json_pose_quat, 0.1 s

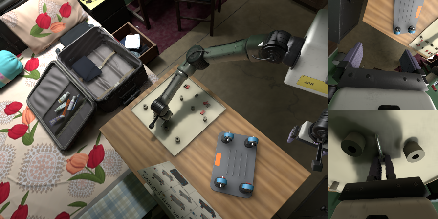R 352 -659 20, -10 0 -100, 0 -100 0, 12. L 369 -18 465, 0 0 -100, 0 -100 0, 94. Base. Camera 753 -222 1299, -31 -33 -89, -48 87 -15
{"right": {"position": [0.352, -0.659, 0.020], "rotation": [0.001, 0.999, 0.001, -0.048], "gripper": 0.012}, "left": {"position": [0.369, -0.018, 0.465], "rotation": [0.000, 1.000, 0.000, 0.000], "gripper": 0.094}, "base": [0.000, 0.000, 0.000]}

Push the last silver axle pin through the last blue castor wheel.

{"right": {"position": [0.352, -0.659, 0.027], "rotation": [0.001, 0.999, 0.000, -0.047], "gripper": 0.000}}
